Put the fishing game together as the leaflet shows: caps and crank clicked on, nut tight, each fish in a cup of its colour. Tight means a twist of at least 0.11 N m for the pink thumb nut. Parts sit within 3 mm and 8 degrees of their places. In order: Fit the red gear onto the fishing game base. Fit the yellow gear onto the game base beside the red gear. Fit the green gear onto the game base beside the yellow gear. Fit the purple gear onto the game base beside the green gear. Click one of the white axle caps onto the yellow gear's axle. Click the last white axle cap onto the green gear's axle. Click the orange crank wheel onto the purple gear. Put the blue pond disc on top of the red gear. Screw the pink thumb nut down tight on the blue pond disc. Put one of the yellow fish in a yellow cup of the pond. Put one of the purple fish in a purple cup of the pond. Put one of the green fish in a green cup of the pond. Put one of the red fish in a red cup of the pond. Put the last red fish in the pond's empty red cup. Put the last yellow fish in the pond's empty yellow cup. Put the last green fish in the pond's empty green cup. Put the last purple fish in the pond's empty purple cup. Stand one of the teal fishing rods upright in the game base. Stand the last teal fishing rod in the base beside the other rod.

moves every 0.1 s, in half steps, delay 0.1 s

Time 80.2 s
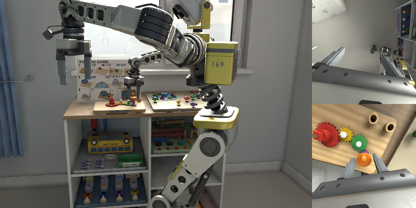C514 R467593651496600506579500562056e536522671 L437537467500600500538500593110e497496430

hold
R500498500
R500486500
R502470501500502500500
R510450514500506500500
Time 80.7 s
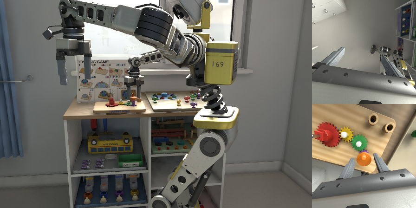C514 R467591651495600506579500562056e536521671 L437537467500600500538500593110e497496430

R521438534500514500500
R539450562497526501500
R556474587496536500500
R565494600496542500500
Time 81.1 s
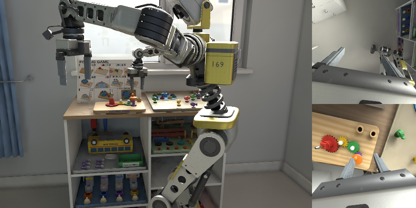C514 R472581659496600506585500553056e544517674 L437537467500600500538500593110e497496430

R569504605496544500500
R569510608496546500500
R570512610497546501500
R572516611498546499500
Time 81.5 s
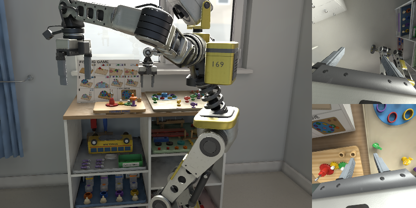C514 R489581685497600503598502517056e560517676 L437537467500600500538500593110e497496430

R573520612497548498500
R570522610498546499500e522496499
R566524605498544499500
R561526598498540499500
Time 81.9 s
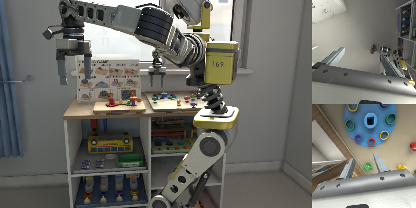C514 R504586709499600501598501482056e568517676 L437537467500600500538500593110e497496430

R555534585498536499500
R542540564500526500500
R528542546501518498500
R514536523501510498500
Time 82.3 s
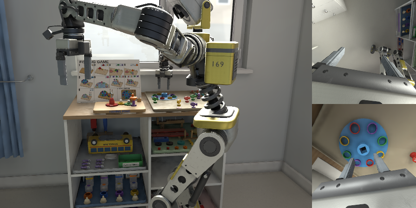C514 R515594726499600500591500459056e565520676 L437537467500600500538500593110e497495430

R503526507
R500512500
hold
hold
